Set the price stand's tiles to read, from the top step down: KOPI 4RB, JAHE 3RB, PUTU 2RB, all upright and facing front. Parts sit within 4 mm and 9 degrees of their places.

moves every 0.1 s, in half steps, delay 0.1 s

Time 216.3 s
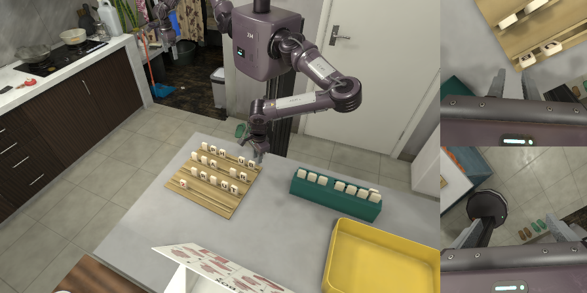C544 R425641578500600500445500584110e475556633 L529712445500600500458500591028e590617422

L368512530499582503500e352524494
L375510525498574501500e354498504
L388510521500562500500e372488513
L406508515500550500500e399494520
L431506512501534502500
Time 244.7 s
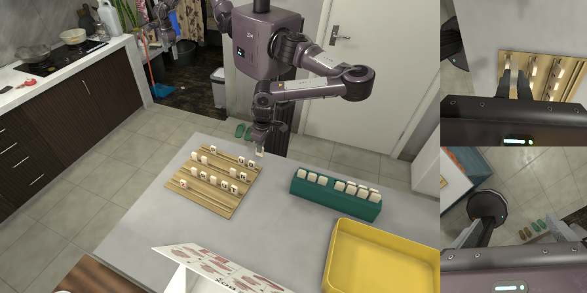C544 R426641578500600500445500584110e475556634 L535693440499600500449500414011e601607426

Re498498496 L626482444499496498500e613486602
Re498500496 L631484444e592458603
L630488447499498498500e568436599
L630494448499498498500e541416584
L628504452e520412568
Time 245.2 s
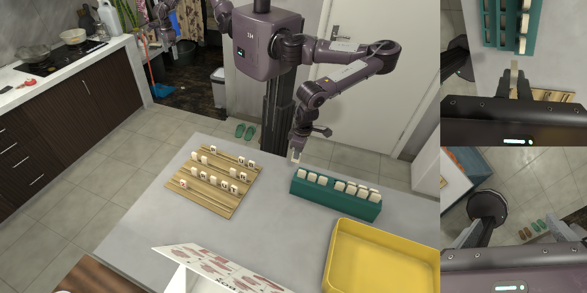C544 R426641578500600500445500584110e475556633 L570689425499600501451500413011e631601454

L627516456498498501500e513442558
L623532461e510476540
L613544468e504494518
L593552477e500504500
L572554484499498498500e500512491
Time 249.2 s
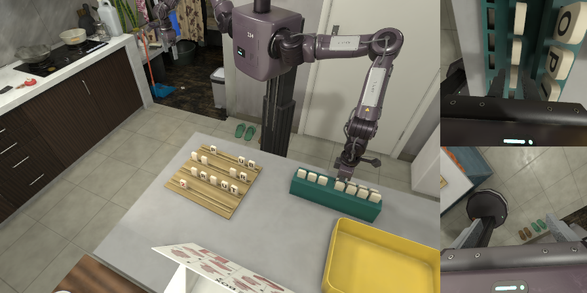C544 R426641578500600500445500584110e475556633 L611717412500600500453500412028e633594460

L501468502
L502456504
L497450503e507486525
L490448507e507488525
L475450512
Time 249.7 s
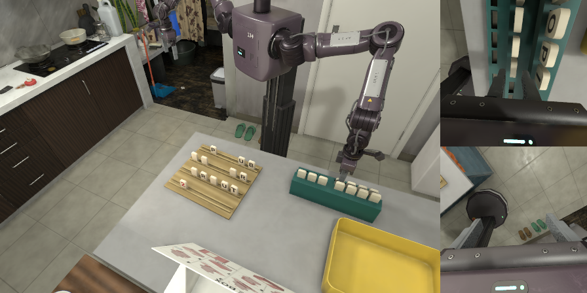C544 R426641578500600500445500584110e475556633 L611708412500600500453500412028e634591464

L442458522
L410466535
L388476543
L374488547500502500500e491522462
L371500549e481534440
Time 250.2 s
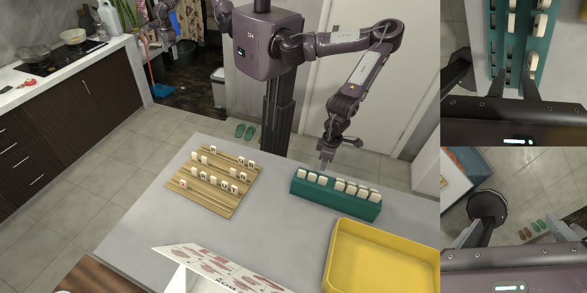C544 R425641578500600500445500584110e475556633 L589697420500600500453500412028e634589465

L373506550e466536421
L373512550501502502500e448540407
L372518548
L371520549
L371522551500502500500
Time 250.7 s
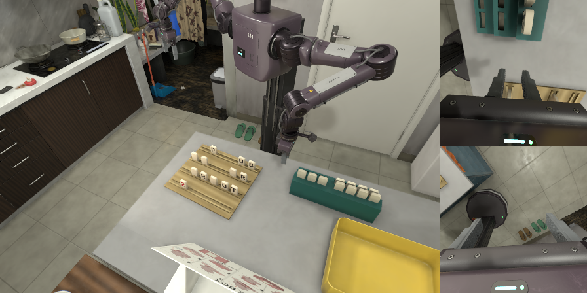C544 R426641578500600500445500584110e475556633 L553700433500600500451500413028e622600443

L371524551
L371524551501502502500
L371522551501502502500e350552448
L371522551500502500500e343544465
L372522553500504500500e338526483
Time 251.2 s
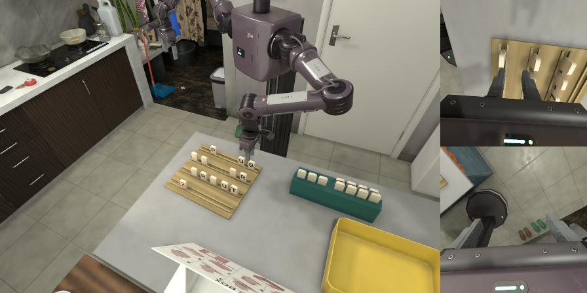C544 R425641578500600500445500584110e475556633 L517707446500600500450500414028e586616421

L373522554e334496498
L371518549e340490517
L372516546499502503500e359502532
L376518551
L383516547
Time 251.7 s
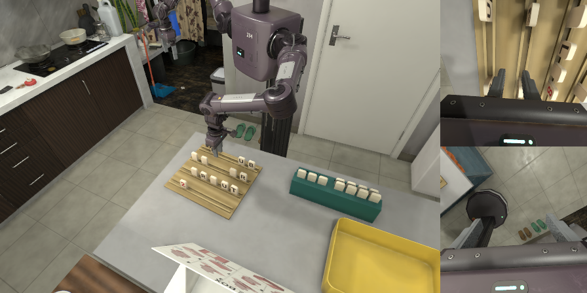C544 R425641578500600500445500584110e475556634 L481713459500600500448500415028e543618422

L394514542
L411512537500502500500
L435510526
L457508516
L477506508
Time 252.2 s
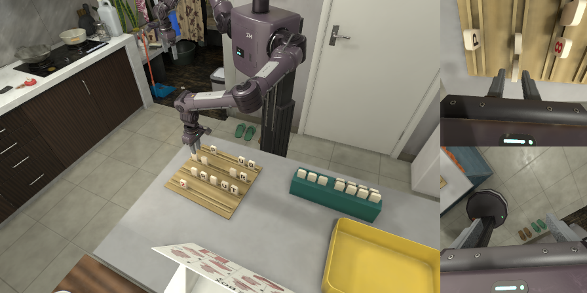C544 R425642578500600500445500584110e476556634 L456717469501600500447500415028e518622437

L493502503
L500500500
hold
hold
hold
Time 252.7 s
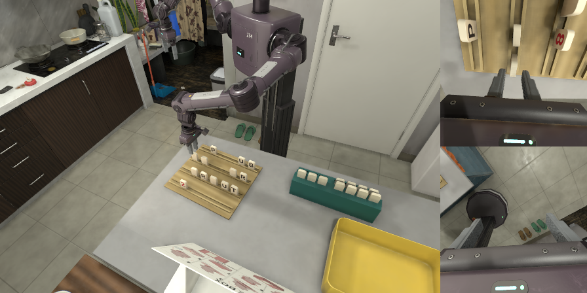C544 R425641578500600500445500584110e476556634 L454718470500600500447500415028e516623440

hold
L506500499
L507500497
hold
hold
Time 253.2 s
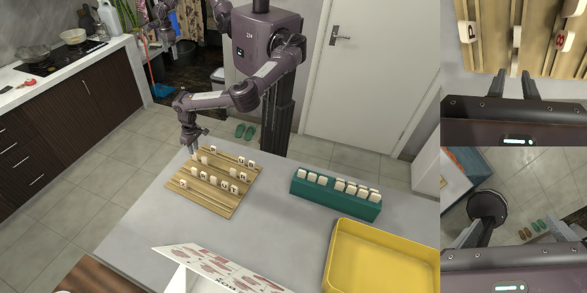C544 R425641578500600500445500584110e476556634 L454718470500600500447500415028e516623439

hold
L503510501
L504520500501502502500
L504528500
L502530499500500500472
L502524499
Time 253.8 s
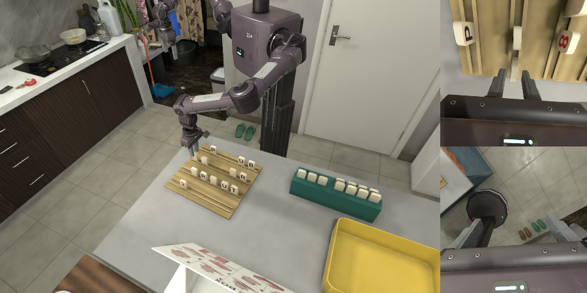C544 R425641578500600500445500584110e476556634 L454722470500600500446500416028e516625440

L504516498
L504506498
hold
hold
hold
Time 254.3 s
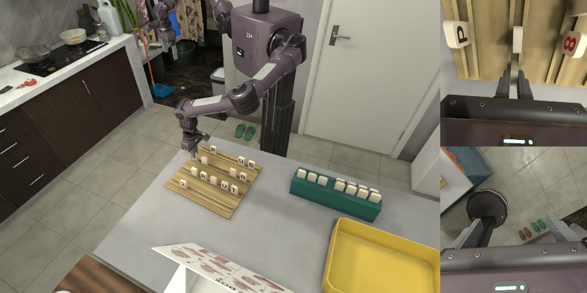C544 R425641578500600500445500584110e476556634 L454726470500600500447500415011e516627441

hold
L502478499e498482496
L502458499
L504444498
L512438497
L530438484e521450470
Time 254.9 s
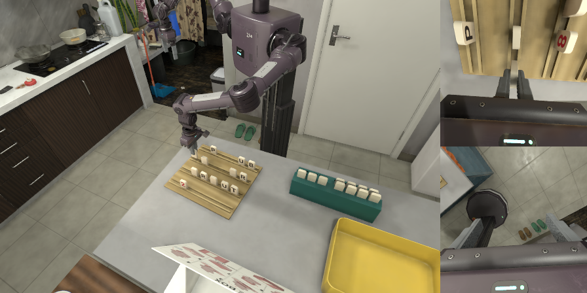C544 R425641578500600500445500584110e476556634 L454719470500600500447500415011e516622439

L553444467e538442458
L585450450500500500500e569442444
L610458438e599456437
L622464435e614470441
L625468436e626478453
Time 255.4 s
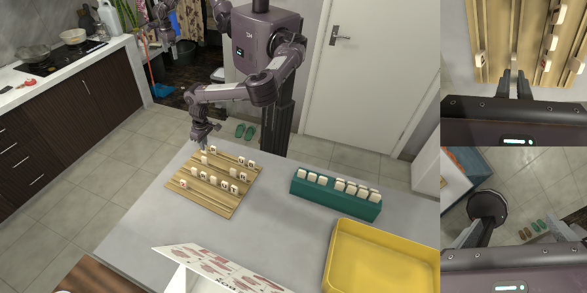C544 R425641578500600500445500584110e475556634 L472704459499600500447499415011e533609426

L625470438e635484464
L627472441499498498500
L629474445
L630474447500498500500
L630474448500496500500
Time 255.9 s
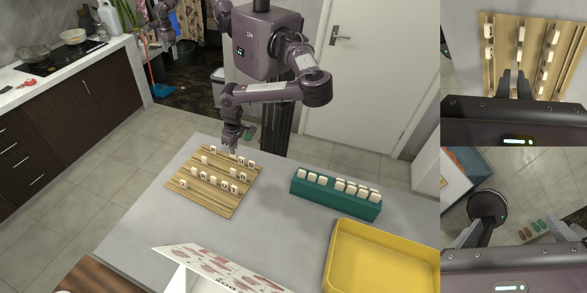C544 R425641578500600500445500584110e475556634 L506696443499600500447500415011e572605418

L627474455
L606480467499498498500
L584486477499498498500
L571488478
Re498500496 L579488476500496500500e573492557
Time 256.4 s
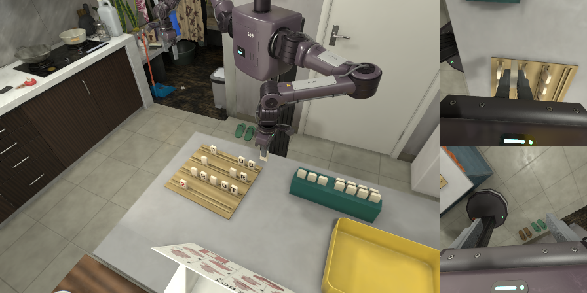C544 R426641578500600500445500584110e475556634 L537690432499600500449499414011e608607430

Re501500497 L606488473e585468580
L632490472500498500500e584442600
L638496474500498500500e568420603
L634506475499496498500e542416591
L624520478e526440574
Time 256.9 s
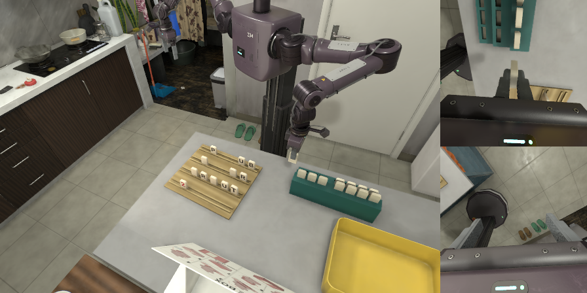C544 R426641578500600500445500584110e475556633 L567688424499600501451500413011e630596454

L610538480e518470553
L591556487
L570564494
L546566499
L526562499
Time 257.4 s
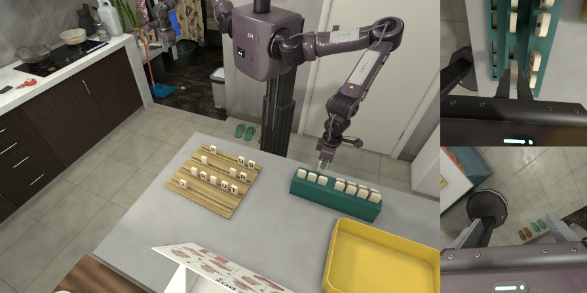C544 R425641578500600500445500584110e475556633 L594700420500600501452500412011e634588465

L511548499
L503528501e499516489
L499512503
hold
L502498504
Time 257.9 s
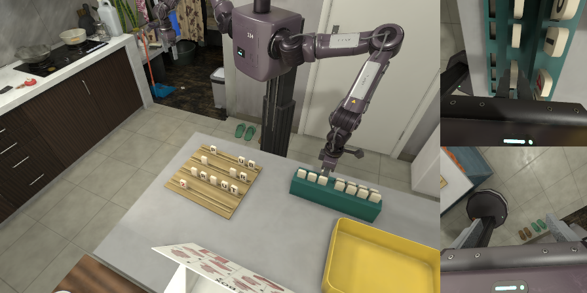C544 R425641578500600500445500584110e475556633 L597711419500600500452500412011e633591461

hold
hold
hold
L497498503
hold
hold
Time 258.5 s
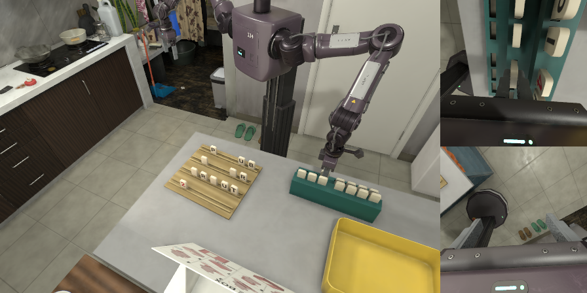C544 R426641578500600500445500584110e475556633 L597711419500600500452500412011e633591461

hold
L501500502
L501504502
L501508502
L501510502
L501510502
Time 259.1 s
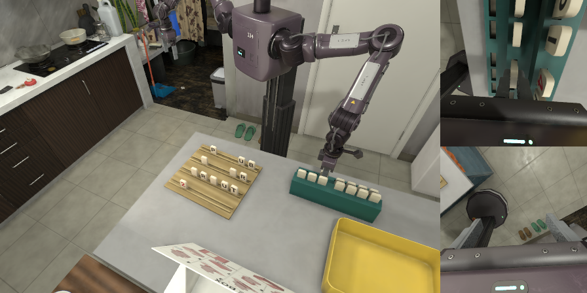C544 R426641578500600500445500584110e475556633 L597712419500600500452500412011e633592460

L501510502
L501510502
L501510502
L501508502
L501506502
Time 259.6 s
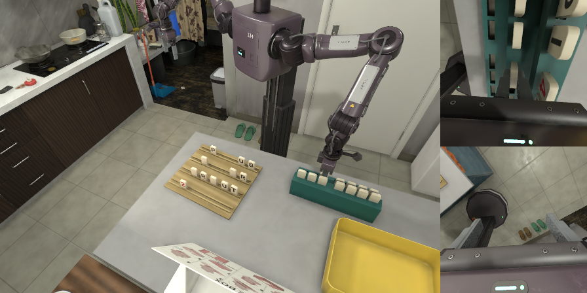C544 R426641578500600500445500584110e475556633 L597716419500600500452500412011e632593458

hold
hold
L499498503500500500517
hold
L501498502
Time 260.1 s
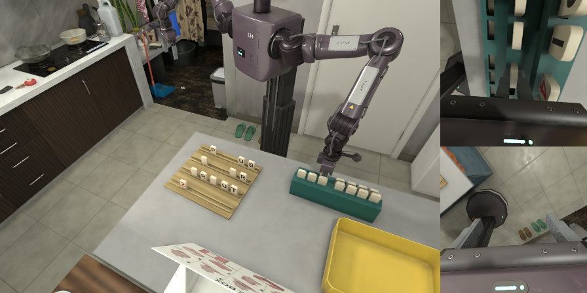C544 R426641578500600500445500584110e475556633 L597717419500600500452500412011e632593458

hold
hold
hold
hold
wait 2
L501476502
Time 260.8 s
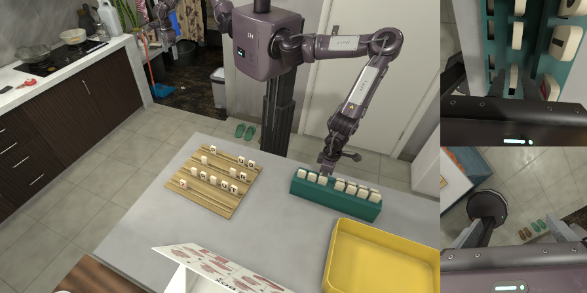C544 R426641578500600500445500584110e475556633 L597717419500600500452500412028e632593458

L501454502
L497440503
L489436505e509484529
L464440508500506500500e505490515
L434450511500514500500e499500494
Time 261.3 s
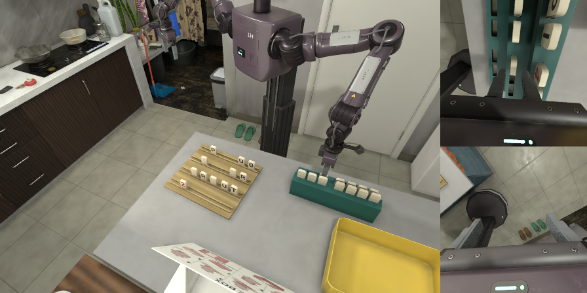C544 R426641578500600500445500584110e475556633 L596705420500600500452500412028e634589464

L401468515500538500500
L375484516500562500500
L366496520500582500500
L363506519500596500500
L366516520500602500500
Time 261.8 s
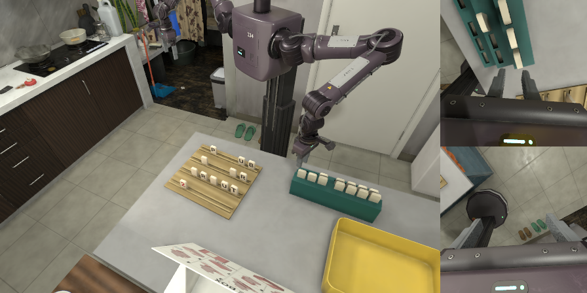C544 R425641578500600500445500584110e475556633 L572697423500600500424500435028e627593450

L366520520501602502500
L364524521501602502500
L364526521498602501500
L364528521498602501500e368568442
L362528522500602500500
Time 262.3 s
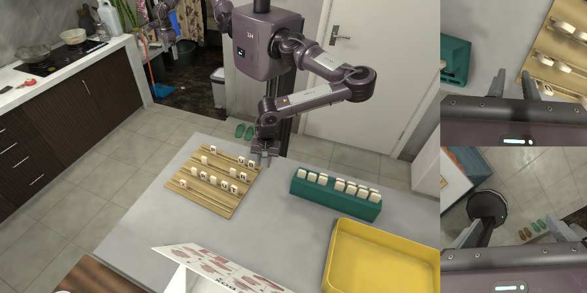C544 R425641578500600500445500584110e475556633 L530703428500600500407500536028e600611425

L362526522500602500500e357538472
L366528525501602502500e356512485
L368526519499602503500e359504499
L372524519499602503500e365510514
L388524519498600501500e381510524
